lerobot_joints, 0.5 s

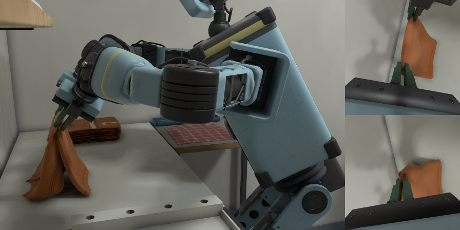R joints 123 -9 -86 70 -121 86 -29, 596 135 1002, 58 4 -81, -77 -30 -56, 6. L joints 130 74 -97 125 73 -53 -20, 538 282 1006, 64 -30 -71, -77 -29 -57, 8. Torso joints 386. Base. Camera 157 1199 1251, 9 -97 -23, -100 -9 -1
{"right_j1.pos": 123.0, "right_j2.pos": -9.4, "right_j3.pos": -85.9, "right_j4.pos": 69.7, "right_j5.pos": -121.4, "right_j6.pos": 85.7, "right_j7.pos": -29.1, "right_grip.pos": 6, "left_j1.pos": 130.4, "left_j2.pos": 73.6, "left_j3.pos": -96.7, "left_j4.pos": 124.6, "left_j5.pos": 72.5, "left_j6.pos": -52.5, "left_j7.pos": -20.3, "left_grip.pos": 8, "t1.pos": 386.4, "forward.pos": 0.0, "left.pos": 0.0, "turn_left.pos": 0.0}

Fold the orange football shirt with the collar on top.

{"right_j1.pos": 126.7, "right_j2.pos": -7.8, "right_j3.pos": -84.5, "right_j4.pos": 70.4, "right_j5.pos": -123.8, "right_j6.pos": 83.8, "right_j7.pos": -28.9, "right_grip.pos": 4, "left_j1.pos": 136.1, "left_j2.pos": 71.0, "left_j3.pos": -96.5, "left_j4.pos": 123.1, "left_j5.pos": 71.0, "left_j6.pos": -54.1, "left_j7.pos": -20.2, "left_grip.pos": 8, "t1.pos": 385.2, "forward.pos": -0.2, "left.pos": 0.2, "turn_left.pos": 0.0}
